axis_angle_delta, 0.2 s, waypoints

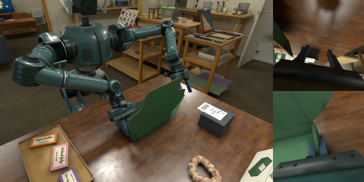R 532 -116 781, 57 -3 -82, -6 -100 0, 9. L 555 283 827, 59 -4 -80, 5 100 -1, 60. Base. Camera 911 -438 1314, -61 58 -54, 68 73 2

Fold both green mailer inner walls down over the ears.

right position: 0.0 -0.1 -1.3; rotation: -0.68 0.73 -0.03 0.5; gripper: 0.6
left position: 0.0 0.0 0.0; rotation: -0.30 0.81 0.50 0.1
base: 0.0 0.0 0.0
